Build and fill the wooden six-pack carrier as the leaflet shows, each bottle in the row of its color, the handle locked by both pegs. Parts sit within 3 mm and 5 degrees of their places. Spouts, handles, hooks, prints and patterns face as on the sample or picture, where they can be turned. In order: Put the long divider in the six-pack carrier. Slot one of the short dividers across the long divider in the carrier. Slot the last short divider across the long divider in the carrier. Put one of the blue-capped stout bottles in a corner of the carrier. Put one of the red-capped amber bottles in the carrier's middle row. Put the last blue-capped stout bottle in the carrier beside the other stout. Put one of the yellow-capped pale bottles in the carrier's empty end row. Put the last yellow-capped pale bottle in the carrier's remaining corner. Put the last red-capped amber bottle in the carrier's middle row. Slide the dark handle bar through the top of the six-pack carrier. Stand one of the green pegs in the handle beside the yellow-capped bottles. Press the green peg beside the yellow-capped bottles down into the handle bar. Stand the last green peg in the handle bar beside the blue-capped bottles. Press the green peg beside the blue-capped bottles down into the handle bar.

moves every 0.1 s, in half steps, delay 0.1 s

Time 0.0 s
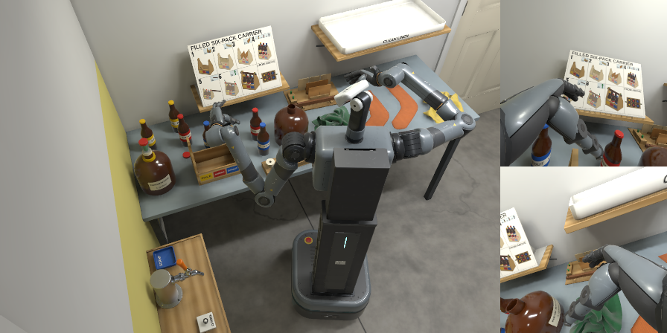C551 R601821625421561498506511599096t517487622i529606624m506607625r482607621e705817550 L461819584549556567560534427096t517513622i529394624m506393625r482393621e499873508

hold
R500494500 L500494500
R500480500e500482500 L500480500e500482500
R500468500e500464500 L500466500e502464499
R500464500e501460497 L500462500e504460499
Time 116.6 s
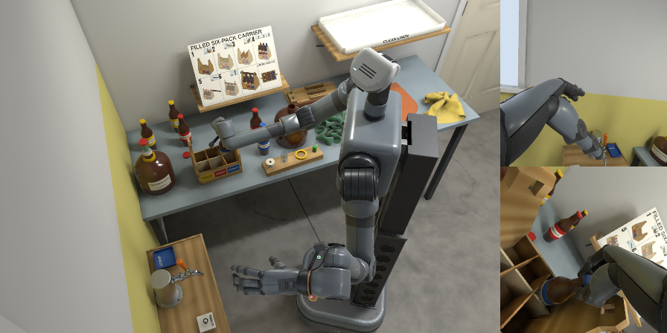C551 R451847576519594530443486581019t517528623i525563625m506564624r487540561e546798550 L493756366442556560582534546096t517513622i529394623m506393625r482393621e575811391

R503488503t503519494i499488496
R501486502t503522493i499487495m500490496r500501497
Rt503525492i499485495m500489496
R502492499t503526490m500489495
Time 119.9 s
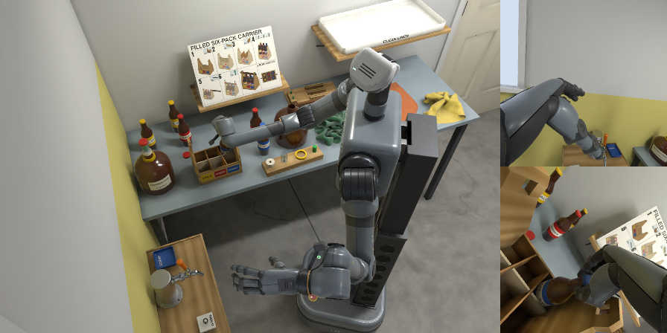C551 R451846577520594528443488581018t517528623i525562625m506564624r487542557e546799551 L493756366442556560582534546096t517513622i529394623m506393625r482393621e575811391

hold
hold
hold
hold
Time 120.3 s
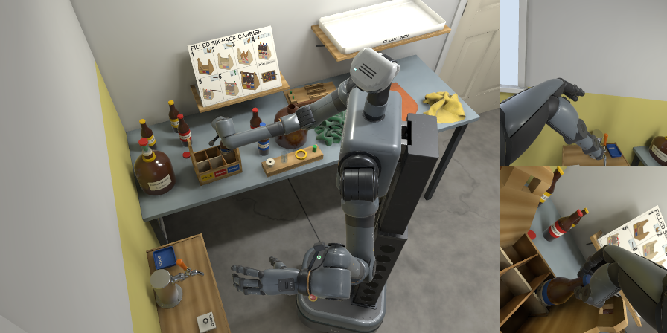C551 R451847576520594528443488581018t517528623i525562625m506564624r487542557e546798551 L493756366442556560582534546096t517513622i529394623m506393625r482393621e575811391

R501502502t501513497i499492498m500494498
Rt501500500i500499500m500499500
R502502499t500499500i500501500m500501500
Rt500499500i500502500m500502500
Rt500499500i500502500m500502500
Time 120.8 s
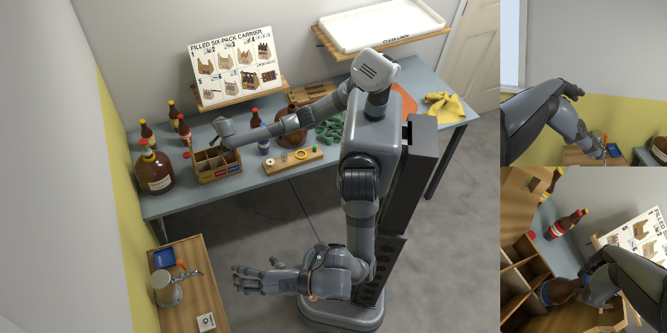C551 R452847576520594528443488581023t517525623i525564625m506565624r487542557e546799551 L493756366442556560582535546096t517513622i529394623m506393625r482393621e575811391

Rt500498500i500503500m500503500
Rt500493500i501510500m500508500r500499504
Rt500490500i501511500m500509500r500498506
Rt500493500r500498506
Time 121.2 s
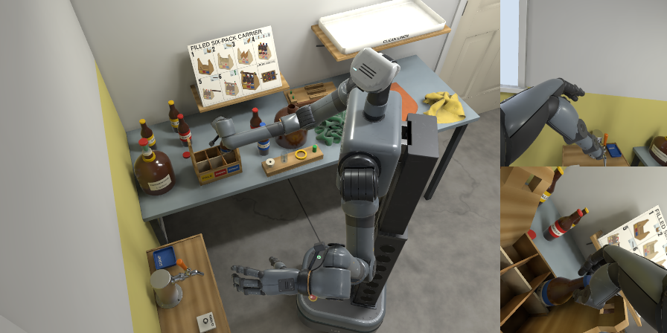C551 R452847576520594528443488581037t517519623i526573625m506573624r487541560e546799551 L493756366442556560582534546096t517513622i529394623m506393625r482393621e575811391

Rt500498500r500499506
Rt500501500r500500504
hold
Ri500500499
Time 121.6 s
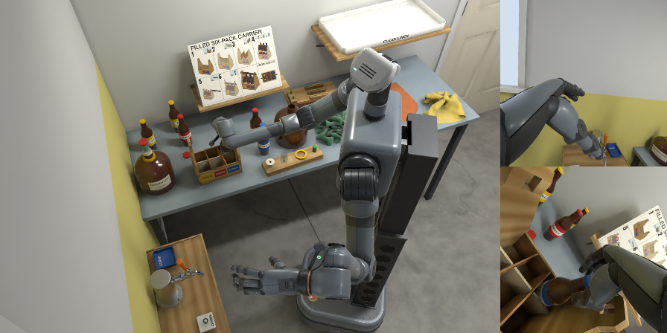C551 R452847576520594528443488581042t517517623i526576625m506576624r487540566e546799551 L493756366442556560582534546096t517513622i529394623m506393625r482393621e575811391

Rr500500501
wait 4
R498500501
hold
hold
hold
R500488500
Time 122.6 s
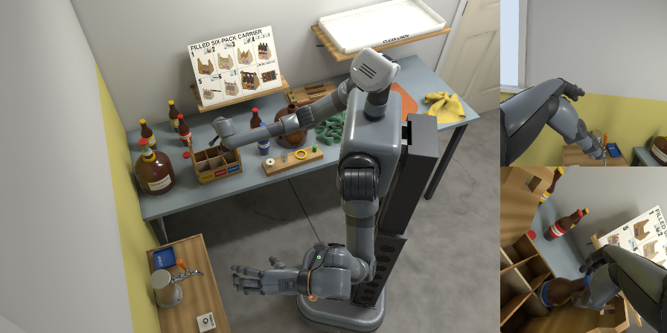C551 R451847576520594528443488581042t517517623i526576624m506576624r487540567e546798550 L493756366442556560582534546096t517513622i529394623m506393625r482393621e575811391

R500472500
R501448502e501494516
R503426501
R505408502500498500500
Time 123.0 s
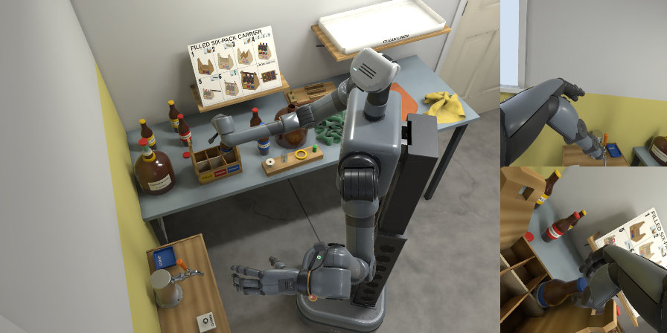C551 R451839577520594528443488581042t517517623i526576624m506576624r487540567e546797553 L493756366442556560582534546096t517513622i529394623m506393625r482393621e575811391

R510402509500494500500
R522404522501486502500
R538416536503478501500
R551444548503470501500
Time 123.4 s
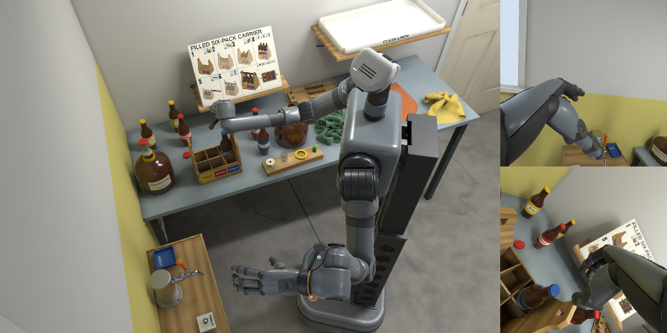C551 R454819580517594530437487577042t517517623i526576624m506576624r487540567e550798560 L493756365442556560582534547096t517513622i529394623m506393625r482393621e575811391

R557470554503466503500e580516561
R558494558503466503500
R558508556503466503500
R558518556503464503500
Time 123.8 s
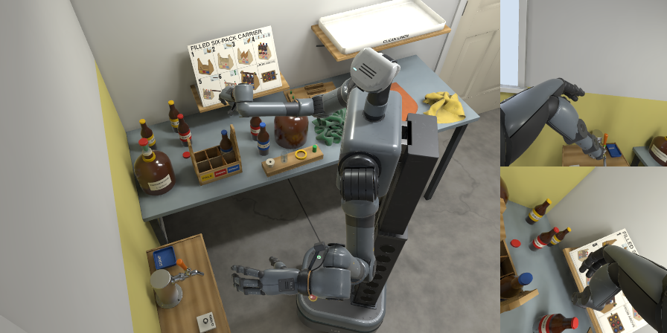C551 R466814592507594535420484558042t517517623i526576624m506576624r487540567e570801572 L493756366442556560582535546096t517513622i529394623m506393625r482393621e574811391

R558522556503464503500
R558528556501464504500
R559534556501464504500
R558544556501464504500
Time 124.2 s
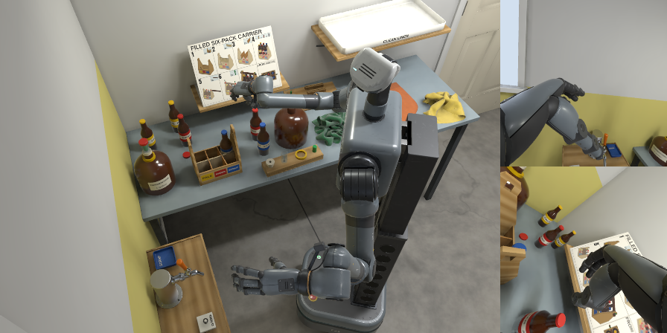C551 R478819604494593536408481534042t517517623i526576624m506576624r487540567e593800579 L493756366442556560582534546096t517513622i529394623m506393625r482393621e574811391

R555554555501466504500
R543564544501474502500
R529568530501482502500
R514554516
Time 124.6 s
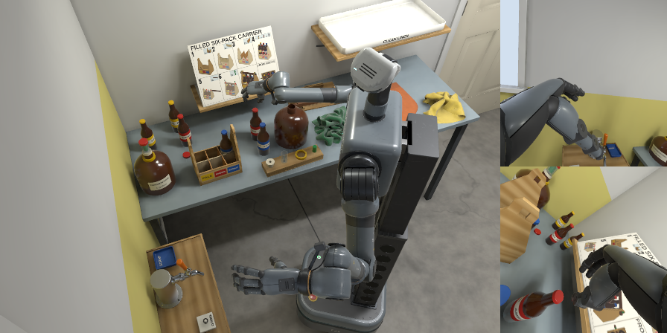C551 R488830613485593534403479515042t517517623i526576624m506576624r487540567e606797581 L493756366442556560582535546096t517513622i529394623m506393625r482393621e574811391

R506536506500496500500
R500518500
R500506500
hold
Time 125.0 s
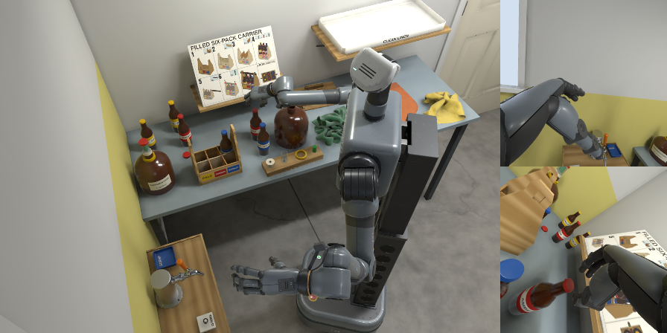C551 R490838615483593534403479510042t517517623i526576624m506576624r487540567e609797581 L493756366442556560582534546096t517513622i529394623m506393625r482393621e575811391

hold
hold
R500508494498502501500t500503500i500498500m500497500
R500520487t500505500i500496500m500495500
R501536491m500495500
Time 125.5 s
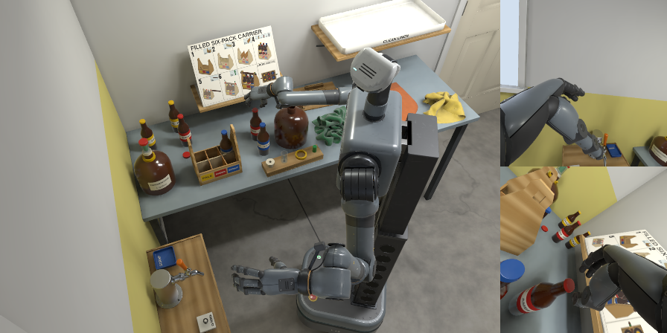C551 R490839614483593533403479511040t517519623i526575624m506574624r487540567e609798579 L493756366442556560582534546096t517513622i529394623m506393625r482393621e575811391

R501544497t500504500i500496500m500495500
R500540500t500503500i500496500m500495500
R498530501t500503500i500496500m500495500
R500518500t500504500i500496500m500501500
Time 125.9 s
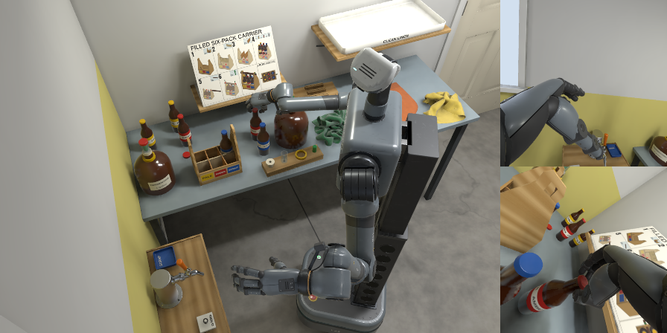C551 R490847614483593533403479511030t517523623i526570624m506569625r487540567e608800577 L493756366442556560582534546096t517513622i529394623m506393625r482393621e575811391

Rt500504500i500496500m500501500
Rt500504500i500496500
Rt500504500i500501500
Rt500501500
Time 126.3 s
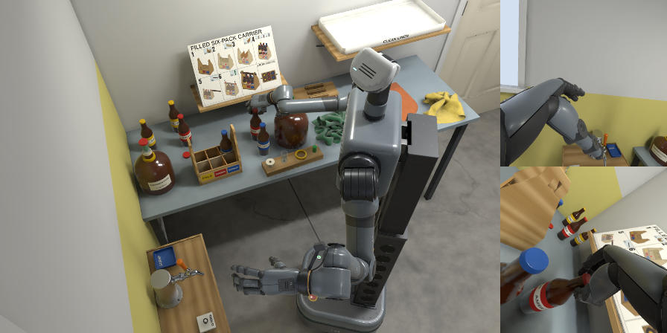C551 R490849614483593533403479511024t517527624i525566625m506569625r487540567e607801576 L493756366442556560582534546096t517513622i529394623m506393625r482393621e575811391

Rt501507498i500496499m500495498r500500499
Rt501515496i499491498m500491497r500500497
Rt501515495i499491498m500491497
Rt502517495i499491498m500491497r500500497
Rr500500497
Rt502517495i499490498m500490497r500500497
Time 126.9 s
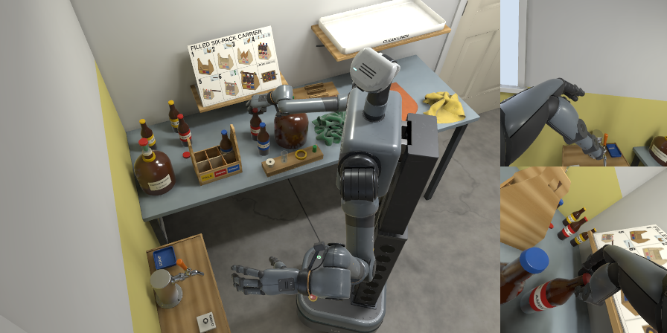C551 R490849614484593533403479511020t517530623i525565624m506567624r487540563e607801576 L493756366442556560582534546096t517513622i529394623m506393625r482393621e575811391

Rm500491497r500500497
hold
Rt502518494i499491497r500501497
R500492500
R500480500
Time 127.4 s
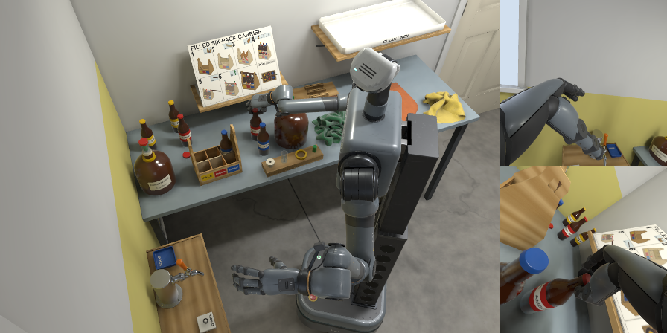C551 R490849614484593533403479511020t517530623i525565625m506567625r487541559e607801576 L493756366442556560582534546096t517513622i529394623m506393625r482393621e575811391

R496456499501500502500t502520493m500491496r500501499
R489430498t502522492i499489497m500490496r500501499
R475408494t503525491i499488496m500489495r500501499e483474531
R457402492501502502500t503526490i499487496m500488495r500501499e462476532
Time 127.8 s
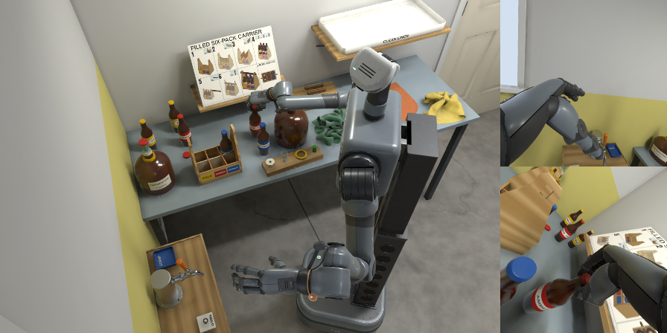C551 R489842614483593533403479511019t517530623i525565624m506566624r487542557e608799579 L493756366442556560582534546096t517513622i529394623m506393625r482393621e574811391

R440408493500504500500
R428420493500504500500
R419424492500504500500
R418430488501504502500
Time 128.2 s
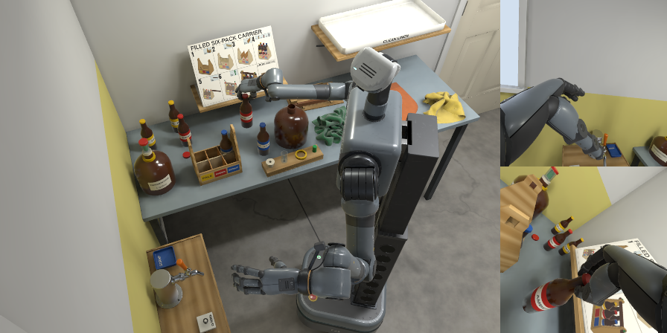C551 R476823613484593533403479513019t517530623i525565624m506566624r486543556e596795585 L493756366442556560582535546096t517513622i529394623m506393625r482393621e575810391

R419430479501506502500
R424430471
R427426462501504502500
R433424453501506502500
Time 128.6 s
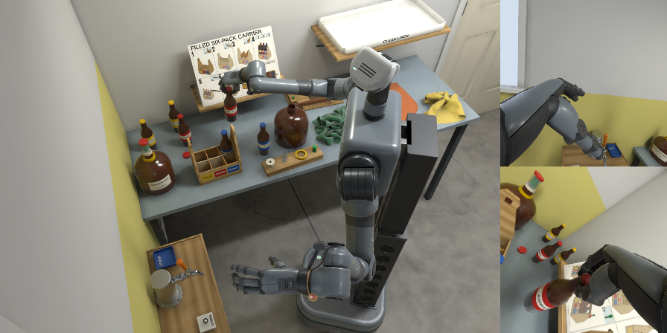C551 R459809609485593534404479517019t517530623i525565624m506566624r486543556e576791585 L493756366442556560582534546096t517513622i529394623m506393625r482393621e575810391

R442426442500506500500
R451428432500504500500
R459430425501504502500
R468434420501504502500
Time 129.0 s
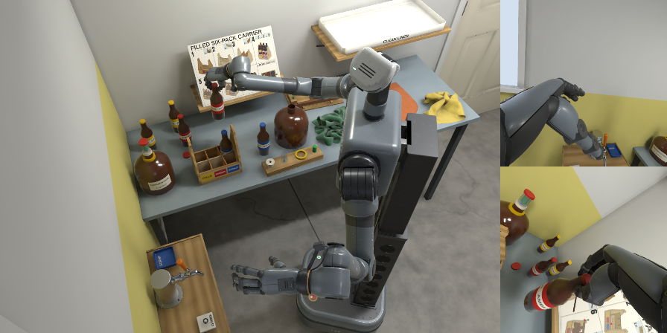C551 R444792596487593535405479521019t517530623i525565624m506566624r486543556e555785580 L493756366442556560582534546096t517513622i529394623m506393625r482393621e575810391

R471452415500506500500
R470480409500506500500
R475524422
R484566446500502500500
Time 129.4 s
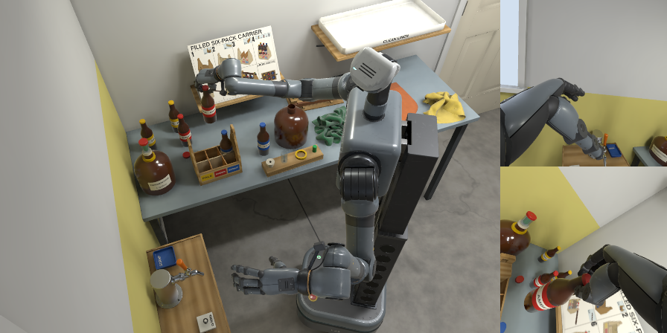C551 R437785577488593535406478525019t517530623i525565624m506566624r486543556e546784572 L493756366442556560582534547096t517513622i529394623m506393625r482393621e575810391

R493590475
R499588492
R502572499501500502500e518520498
R502546499
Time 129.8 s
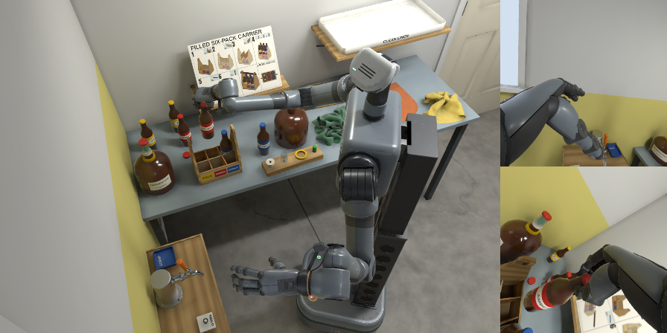C551 R436802572489593535406479525019t517530623i525565624m506566624r486543556e548789569 L493756366442556560582534546096t517513622i529394623m506393625r482393621e575810391

R501520497
hold
hold
R502496499
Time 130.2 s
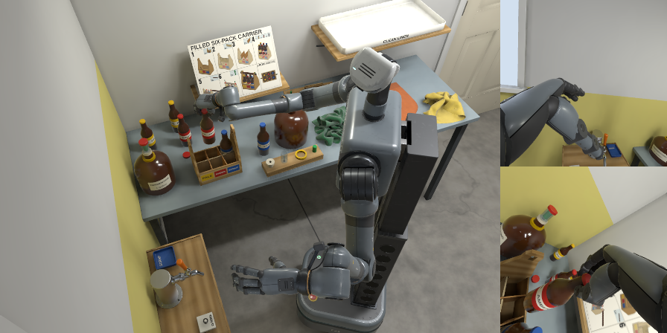C551 R436809572488593535406478525019t517530623i525565624m506566624r486543556e550791569 L493756366442556560582534546096t517513622i529394623m506393625r482393621e575810391

R503496501
hold
hold
hold
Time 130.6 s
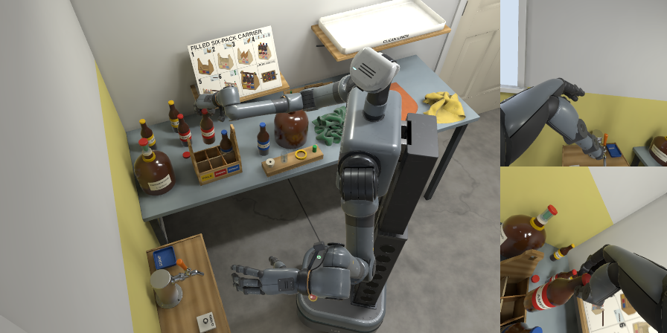C551 R436809572488593535406478525019t517530623i525565624m506566624r486543556e550791569 L493756366442556560582534546096t517513622i529394623m506393625r482393621e575810391

hold
hold
R504494499
R503492497
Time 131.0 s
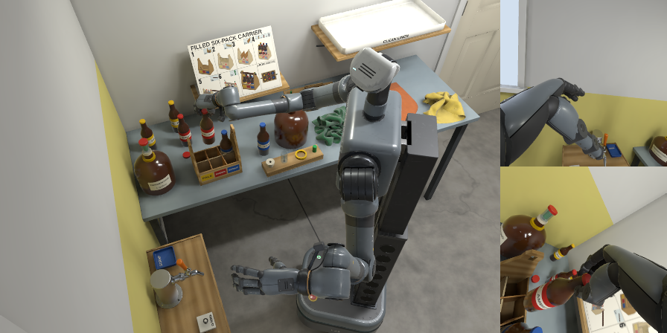C551 R436809572488593535406478525019t517530623i525565624m506566624r486543556e550791569 L493756366442556560582534546096t517513622i529394623m506393625r482393621e575810391

hold
R501494497
hold
Rt501525490i499486495m500489496
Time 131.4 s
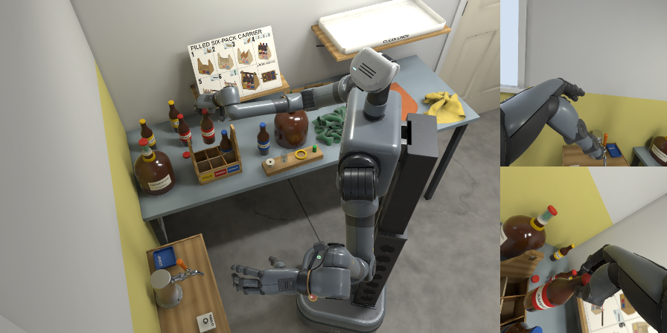C551 R436809572488593535406478525019t517530623i525565624m506566624r486543556e550791569 L493756366442556560582534546096t517513622i529394623m506393625r482393621e575810391

R503502497
R504510494500500500500
R507520491499500498500
R508530487
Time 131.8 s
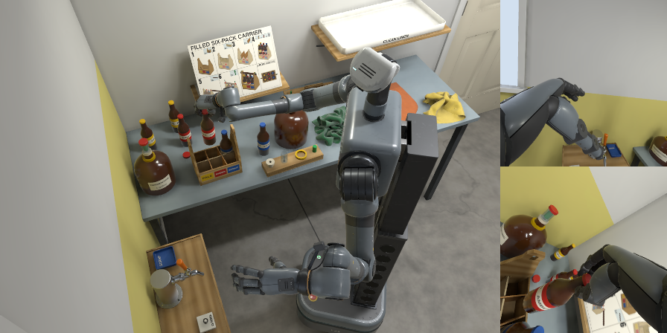C551 R436811571488593535406478525019t516530623i525564624m506566624r486543556e551792569 L493756366442556560582534546096t517513622i529394623m506393625r482393621e575810391

R508538487
R507540489497500499500
R504536492
R501536497500500500500t504526491i499487496
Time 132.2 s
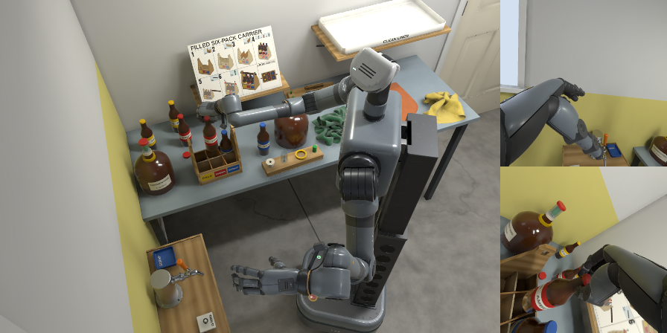C551 R437819569489593534405480526019t516530623i525564624m506566624r486543556e552794567 L493756366442556560582534546096t517513622i529394623m506393625r482393621e575810391

R502532499
R502522499
R500516500
R500514500
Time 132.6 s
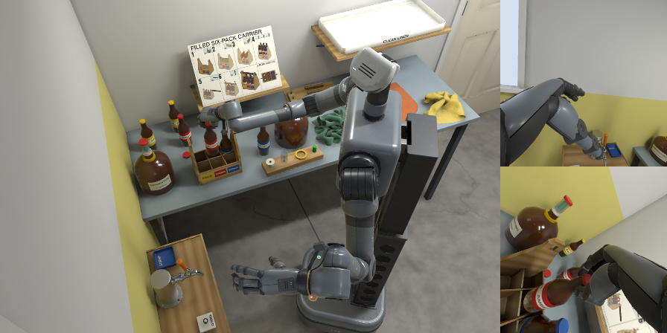C551 R437827569489593534405480526019t516530623i525564624m506566624r486543556e553796566 L493756366442556560582534546096t517513622i529394623m506393625r482393621e575810391

R502514499
R501510497
R501504497
hold
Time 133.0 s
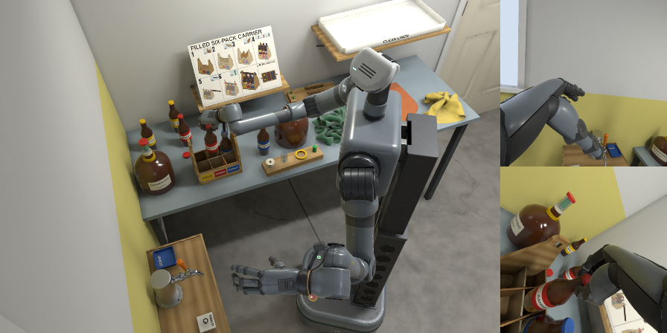C551 R437830569489593534405480526019t516530623i525564624m506566624r486543556e554797565 L493756366442556560582534546096t517513622i529394623m506393625r482393621e575810391

hold
R502496499
hold
hold
hold
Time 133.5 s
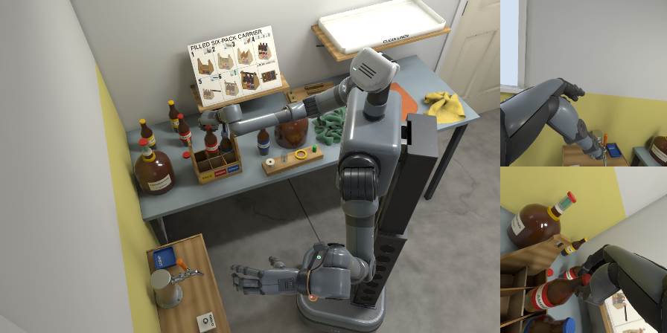C551 R437831569489593534405480526019t516530623i525564624m506566624r486543556e554797565 L493756366442556560582534546096t517513622i529394623m506393625r482393621e575810391

R500504500499500498500
R499516503497500499500
R498526505497500497500
R498534505497500497500
R499540503497500499500
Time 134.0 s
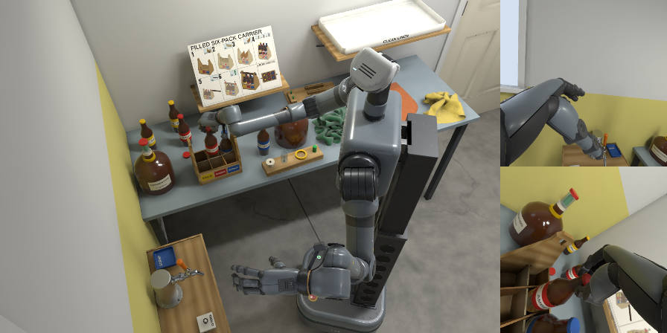C551 R437835570491594533405482526019t516530623i525564624m506566624r486543556e553797564 L493756366442556560582534546096t517513622i529394623m506393625r482393621e575810391

R503540501
R504534499t504526490
R504526499e502500499
R502518499
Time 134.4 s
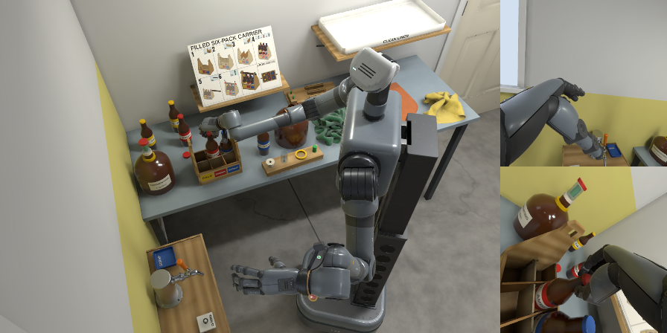C551 R437844570492595532405483526019t516530623i525564624m506566624r486543556e553798563 L493756366442556560582534546096t517513622i529394623m506393625r482393621e575810391

R503512501
R502504499498500501500
hold
hold
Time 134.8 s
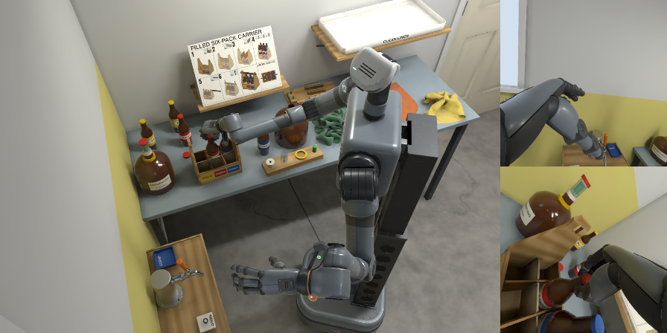C551 R437847570491595531405483526019t517530623i525565624m506566624r486543556e553798562 L493756366442556560582534546096t517513622i529394623m506393625r482393621e575810391

hold
hold
R500504500t502513496i500493498m500494498
Rt500499500i500499500m500499500
Ri500501500m500501500
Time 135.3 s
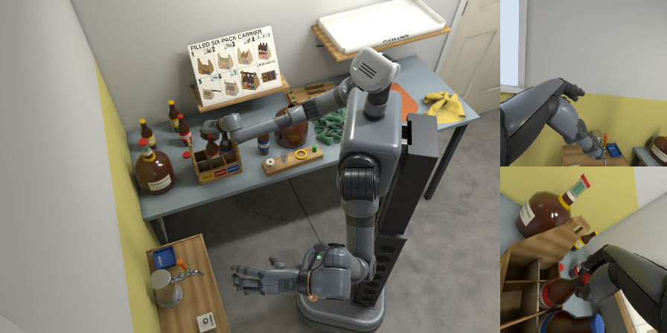C551 R437847570491595531405482526020t517529623i525565625m506566624r486543556e553798562 L493756366442556560582534546096t517513622i529394623m506393625r482393621e575810391

R503504501t500499500i500502500m500502500
Rt500499500i500502500m500502500
Rt500498500i500502500m500502500
Rt500491500i501508500m500508500r500499504
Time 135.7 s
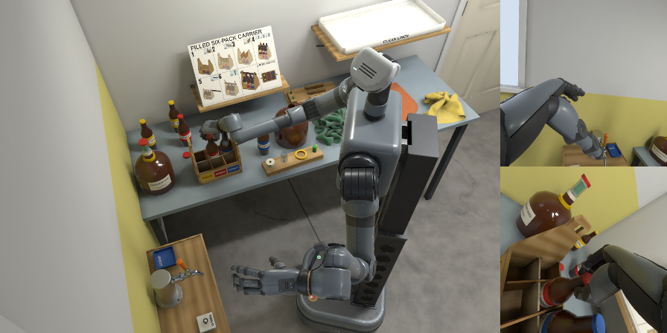C551 R437847570491595531405483526024t517528623i525568625m506569625r486543556e553798562 L493756366442556560582534546096t517513622i529394623m506393625r482393621e575810391

Rt500490500i501511500m500511500r500499505
Ri501510500m500507500r500499505
Ri500503500m500501500r500499505
Ri500498500m500498500r500499505
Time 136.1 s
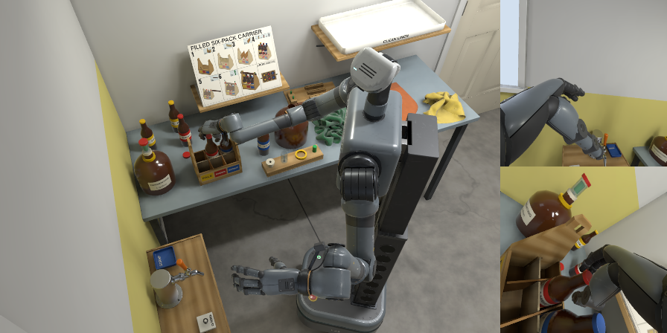C551 R437847570492595531405483526044t517518623i526579625m506578625r487541563e553798562 L493756366442556560582534546096t517513622i529394623m506393625r482393621e575810391

Rm500498500r500499504
hold
Ri500499500
R498500501
hold
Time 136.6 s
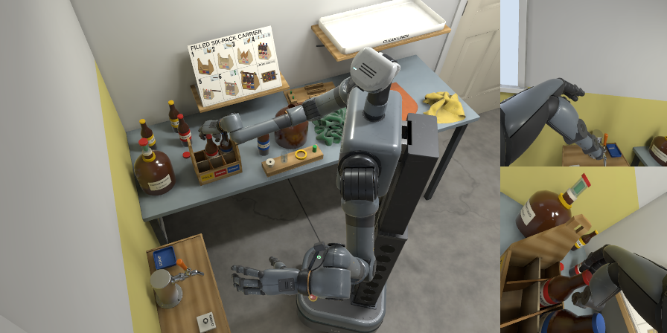C551 R437847570491595531405483526043t517517623i526576625m506576625r487540566e553798562 L493756366442556560582534546096t517513622i529394623m506393625r482393621e575810391

R498500501
R498498501
hold
hold
R500500500
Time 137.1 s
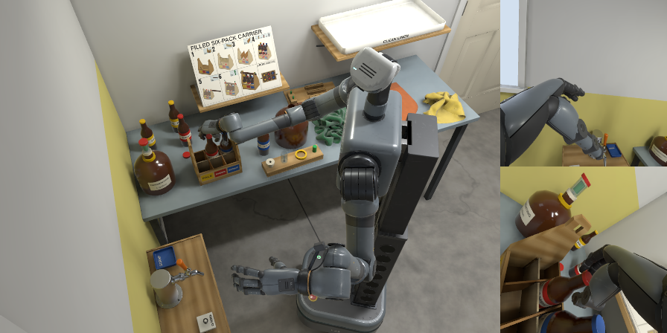C551 R436847570491595531405483526043t517517623i526576625m506576625r487540566e553798562 L493756366442556560582534546096t517513622i529394623m506393625r482393621e575810391

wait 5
R498502501
hold
R500500500
hold
hold
R497498499t500502500i500497500m500497500
R495496498t500505500i500495500m500495500
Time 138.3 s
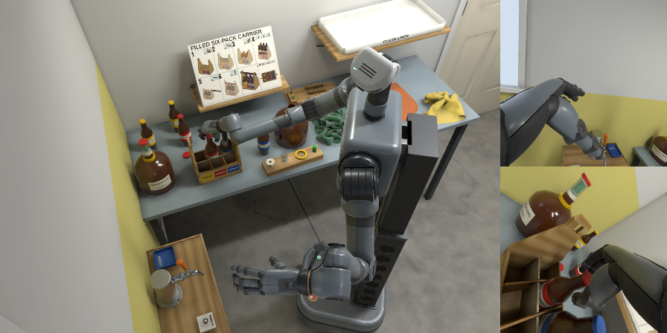C551 R436847570491595531405483526041t517518623i526575625m506576625r487540566e552798562 L493756366442556560582534546096t517513622i529394623m506393625r482393621e575810391

R495496498i499495500m500495500
Rt500504500i499494500m500495500
Rt500504500i499495500m500495500
Rt500504500i499494500m500495500
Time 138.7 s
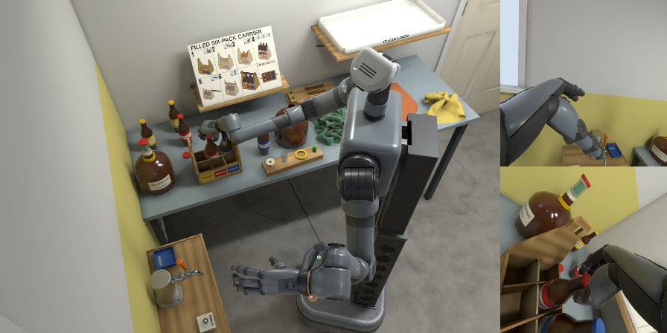C551 R435847570491595531405483526029t517523623i525568625m506569625r487540566e552798562 L493756366442556560582534546096t517513622i529394623m506393625r482393621e575810391

Rt500504500i499494500m500495500
Rt500504500i499494500m500494500
Rt500504500i500500499m500494500
R502500499t501506499i500496499m500498499
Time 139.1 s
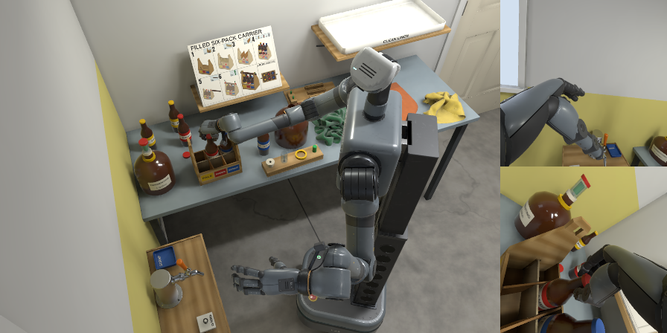C551 R435847570491595531405483526022t516526624i525564625m506564626r487540566e552797562 L493756366442556560582534546096t517513622i529394623m506393625r482393621e575810391

Rt502516495i499491497m500494496r500500498
Rt502520494i499488497m500491495r500500497
Rr500500497
Rt502519494i499488496m500490496r500500497
Rr500500497
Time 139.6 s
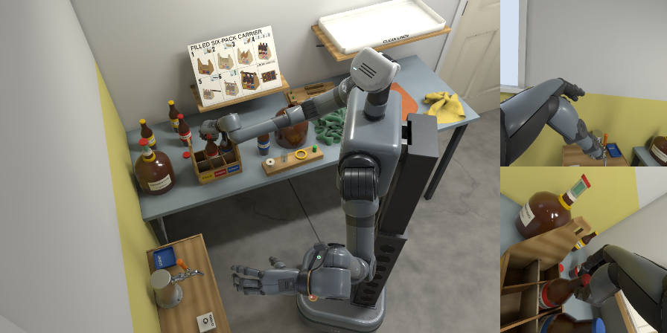C551 R436847570491595531405483526019t517528623i525563625m506564624r487540563e552798562 L493756366442556560582534546096t517513622i529394623m506393625r482393621e575810391

R503496501r500500497
R505492502499500498500
R505488502r500501497
R505486502t503522493i499488496m500489496
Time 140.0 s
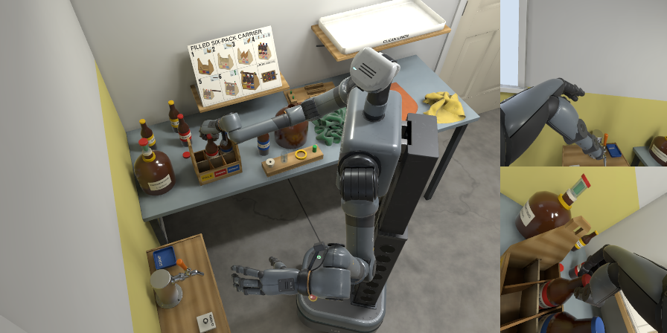C551 R436847570492595530405484526019t517527623i525563625m506563624r487540560e552798562 L493756366442556560582534546096t517513622i529394623m506393625r482393621e575810391

Rt503525491i499486495m500488495r500501498
Rt503528490i499485495m500487494r500501498
hold
R499492498r500501499
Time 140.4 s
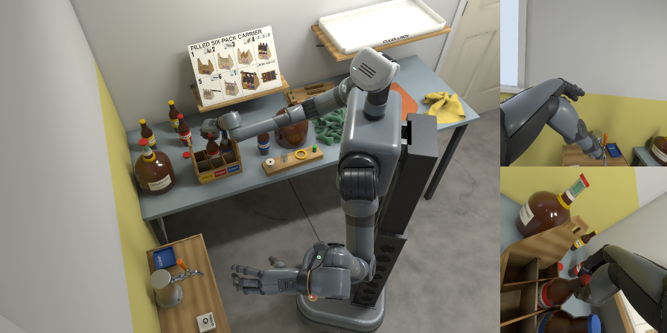C551 R437846571493595530405484527019t517528623i525563625m506563624r487542557e553798563 L493756366442556560582534546096t517513622i529394623m506393625r482393621e575810391

hold
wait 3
R501494497
hold
R504494499
